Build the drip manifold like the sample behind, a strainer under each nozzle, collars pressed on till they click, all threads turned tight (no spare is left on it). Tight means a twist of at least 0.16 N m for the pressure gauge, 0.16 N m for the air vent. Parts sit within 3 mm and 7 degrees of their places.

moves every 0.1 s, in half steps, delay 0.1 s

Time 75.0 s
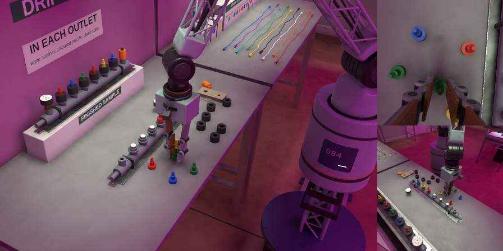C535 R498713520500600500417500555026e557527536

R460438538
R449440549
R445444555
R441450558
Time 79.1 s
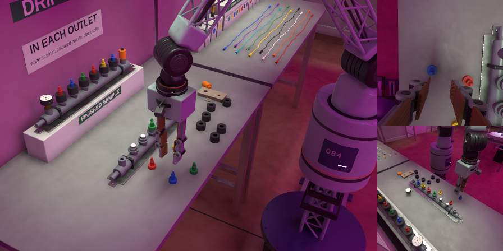C535 R496701495499600502417499555041e565524523

R509522477
hold
hold
hold
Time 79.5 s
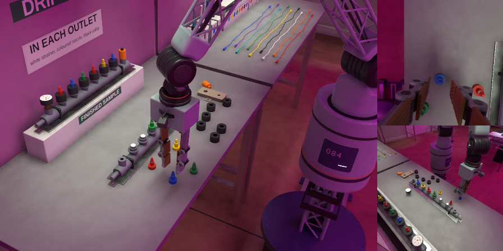C535 R497703492500600500417499555041e564526521

R500528500
R500556500
R500570500
R502558500
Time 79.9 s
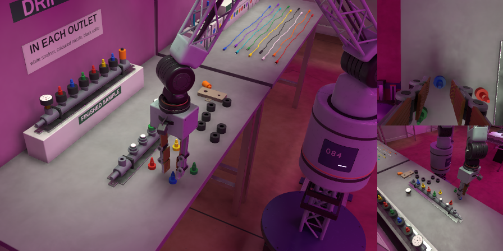C535 R497713492500600500417500555041e558532519

R500532500
R500510500
hold
R500500500498500500482
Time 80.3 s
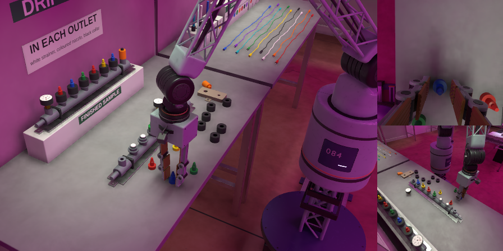C535 R497718492500600500417500555041e556534518

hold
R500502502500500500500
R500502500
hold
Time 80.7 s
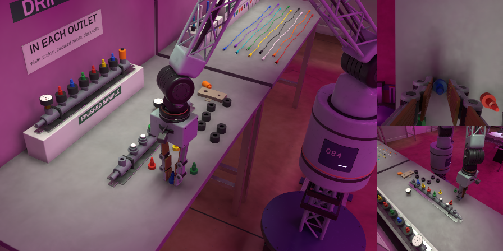C535 R497718492500600499417500555026e556534518

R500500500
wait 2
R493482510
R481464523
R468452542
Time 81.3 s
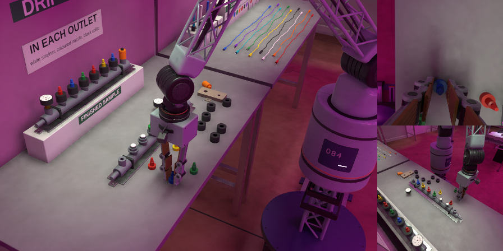C535 R496717493500600500416500555026e556533519

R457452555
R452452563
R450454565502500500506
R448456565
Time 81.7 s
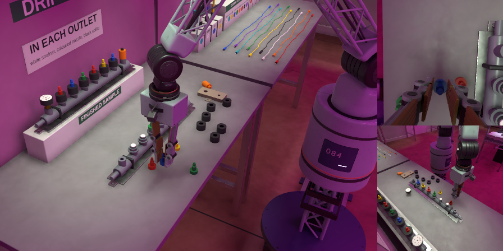C535 R488706504500600499416501555026e557529529

R448458567
R448460567
R452464563
R461482550
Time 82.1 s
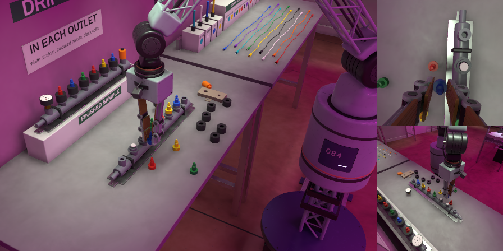C535 R476696519501600499416501555026e556527539

R472498536
R485506517
hold
hold
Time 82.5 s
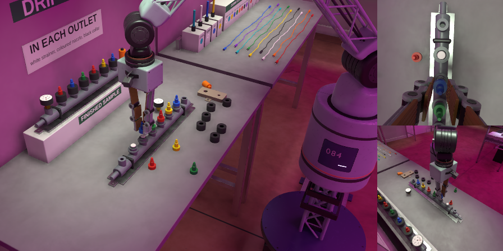C535 R470694527501600499416501555026e554528544

R502500500
hold
hold
R500514500
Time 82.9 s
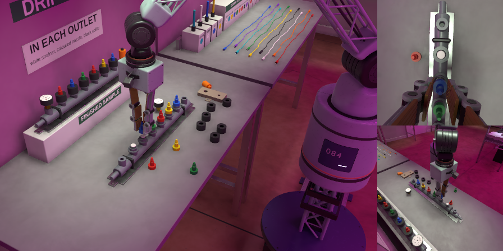C535 R470694527500600500416500555026e554528544

R500530500
R500532498
R500522498
R500510500
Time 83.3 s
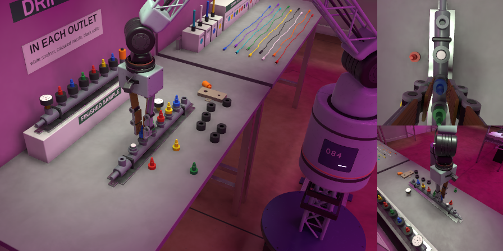C535 R470699527500600500416500555026e551531543

hold
R500500500
hold
R500500500500500500512
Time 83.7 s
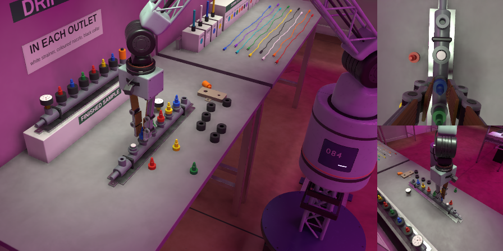C535 R470700527500600500416500555026e551531543

hold
hold
hold
hold
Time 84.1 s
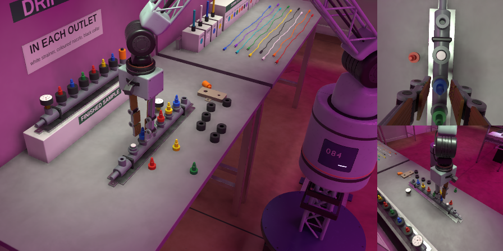C535 R470700527500600500416500555038e551531543

hold
R500478500500502500500
R502452498500506500503
R507432490500520500500
R509434479500534500500
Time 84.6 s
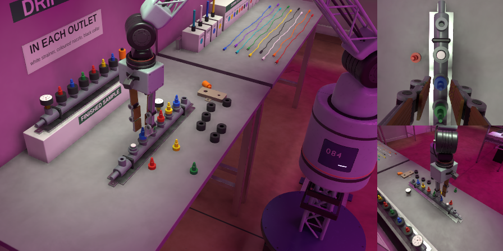C535 R471691526499600500421500561038e556526544

R512458473500546498500
R514486469500556498500
R514502467500558498500
R516502467500558498500
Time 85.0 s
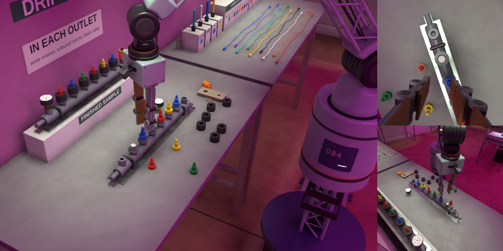C535 R474686519500600500451500587041e560523541

R516500467498558498500
R516502467498558500500
R514506469500558500500
R514518469500554498500
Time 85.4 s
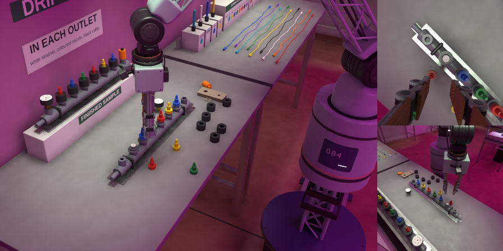C535 R477686512500600500494500600041e562523537

R513550475498544498500
R509576483498530500500
R504576492500516500500
R502554496
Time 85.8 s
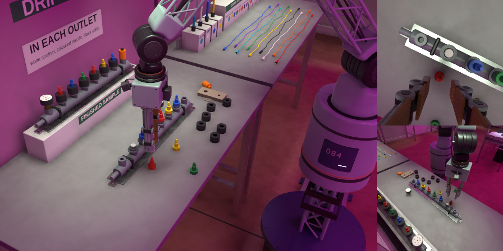C535 R479700508501600500519500598041e556529532

R500526498
R500508500
hold
hold
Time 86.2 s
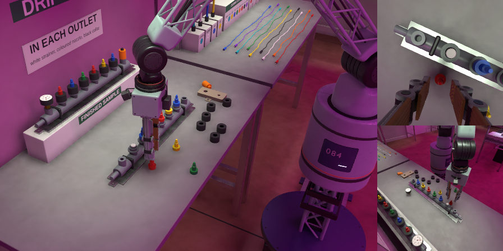C535 R479703508500600500519500598041e554531532

R502530500
R502558500
R500570500
R500556500
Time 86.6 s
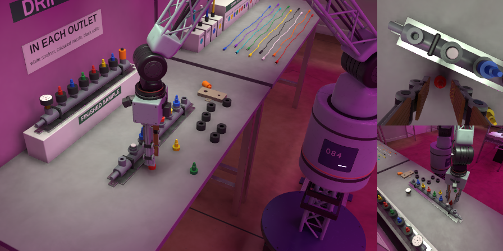C535 R479712508501600500519500598041e551534531

R500532500
hold
hold
R500498500498500502482
